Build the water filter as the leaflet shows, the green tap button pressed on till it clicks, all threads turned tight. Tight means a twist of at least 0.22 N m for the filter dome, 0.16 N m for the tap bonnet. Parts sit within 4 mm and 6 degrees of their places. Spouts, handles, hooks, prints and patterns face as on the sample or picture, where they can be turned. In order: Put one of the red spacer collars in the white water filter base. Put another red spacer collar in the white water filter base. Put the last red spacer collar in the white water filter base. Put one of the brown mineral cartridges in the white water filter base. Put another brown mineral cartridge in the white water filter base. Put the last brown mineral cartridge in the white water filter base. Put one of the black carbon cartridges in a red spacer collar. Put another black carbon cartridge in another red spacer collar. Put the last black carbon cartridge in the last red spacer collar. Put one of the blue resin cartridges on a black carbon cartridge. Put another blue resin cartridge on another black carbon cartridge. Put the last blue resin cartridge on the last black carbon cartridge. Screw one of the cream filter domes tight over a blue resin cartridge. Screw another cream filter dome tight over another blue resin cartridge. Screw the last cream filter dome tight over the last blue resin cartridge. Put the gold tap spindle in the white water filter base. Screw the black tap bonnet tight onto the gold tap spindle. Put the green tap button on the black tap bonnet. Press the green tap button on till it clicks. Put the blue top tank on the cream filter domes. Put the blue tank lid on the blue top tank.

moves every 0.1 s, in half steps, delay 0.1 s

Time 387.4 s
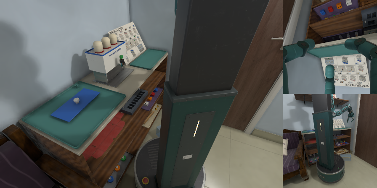C537 R588603497465580549406473478060t500462652i533519653m467519653e551577419

R500550500e498544498
R500548500e500544498
R500542500e500544500
R500542500e500544500
R500542500e500544500
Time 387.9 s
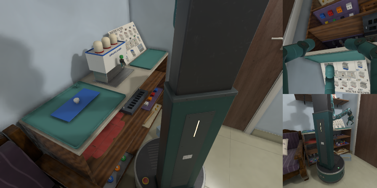C537 R588616497465580549406473478060t500462652i533519653m467519653e551589419

R500544500e500544500
R500544500e500544500
R500542500e500544500
R500544500e500544500
R500542500e500544500
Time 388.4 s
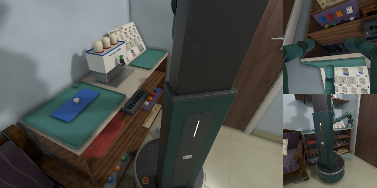C537 R588627497465580549406473478060t500462652i533519653m467519653e551600419

R500544500e500544500
R500542500e500544500
R500544500e500544500
R500544500e500544500
R500542500e500544500
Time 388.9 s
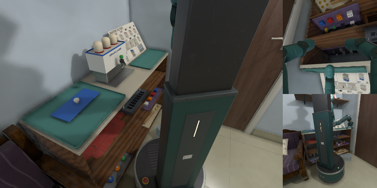C537 R588639497465580549406473478060t500462652i533519653m467519653e551612419

R500544500e500544500
R500542500e500544500
R500544500e500544500
R500542500e500544500
R500544500e500544500
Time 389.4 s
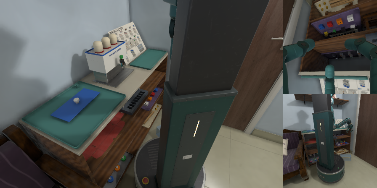C537 R588650497465580549406473478060t500462652i533519653m467519653e551623419

R500544500e500544500
R500546500e500544500
R500544500e500544500
R500542500e500544500
R500544500e500544500
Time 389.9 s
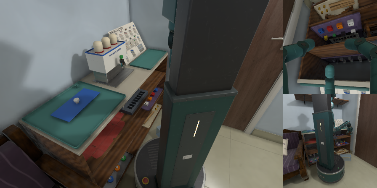C537 R588662497465580549406473478060t500462652i533519653m467519653e551635419

R500542500e500544500
R500544500e500544500
R500542500e500544500
R500544500e500544500
R500544500e500544500
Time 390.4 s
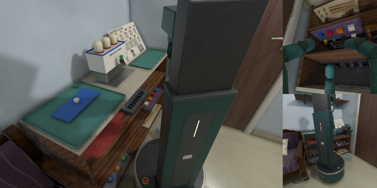C537 R588673497465580549406473478060t500462652i533519653m467519653e551646419

R500542500e500544500
R500538500e500544502
R500532500e502542504
R500524500e502532502
R500516500e500520502
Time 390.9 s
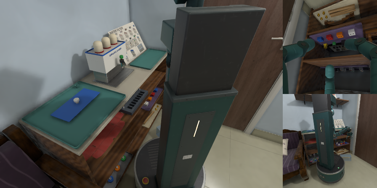C537 R588684497465580549406473478060t500462652i533519653m467519653e551658419

R500510500e500510500
hold
hold
hold
hold
R500506500
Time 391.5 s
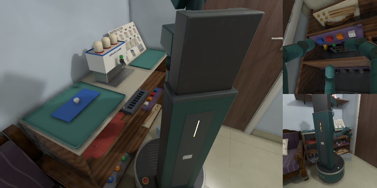C537 R588686497465580549406473478060t500462652i533519653m467519653e552661419

R500514500e500514500
R498522500e500524500
R498528500e500532500
R500534500e500534500
R500542500e500540500
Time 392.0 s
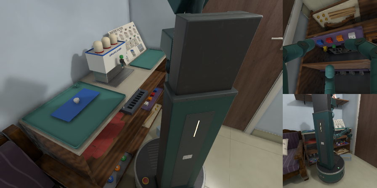C537 R588691498465580549406473478060t500462652i533519653m467519653e552665419

R500546500e500544498
R500552500e498544498
R500554500e498544496
R500550500e498544498
R500544500e500544500
